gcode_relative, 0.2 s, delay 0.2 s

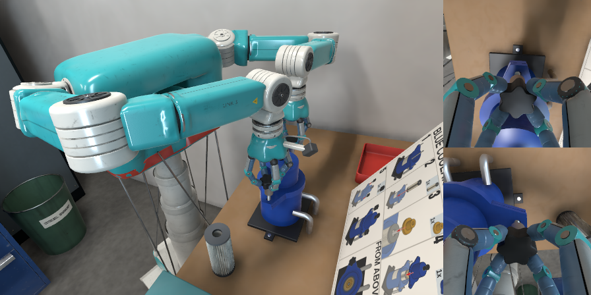R 427 20 200, -1 0 -100, -54 -84 0, 30, tips 0 -22 123, 23 0 123, 0 22 123, -22 0 123. L 376 188 202, -1 0 -100, 42 91 -1, 30, tips 0 22 122, 23 0 122, 0 -21 122, -23 0 122. Base. Camera 713 -342 596, -64 54 -54, 69 71 -12

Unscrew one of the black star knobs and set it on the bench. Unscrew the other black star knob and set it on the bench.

T1 G91 G1 X-24.5 Y-12.6 Z-4.6 A-0.2 B-0.5 C-3.3 S15.3
T1 M100 (index) 0.0 -1.0 0.0
T1 M100 (ring) 0.0 -1.0 0.0
T2 G91 G1 X16.8 Y21.7 Z-3.7 A-0.1 B-0.1 C0.1 S15.0
T2 M100 (index) 0.0 1.0 0.0
T2 M100 (ring) 0.0 1.0 -0.1
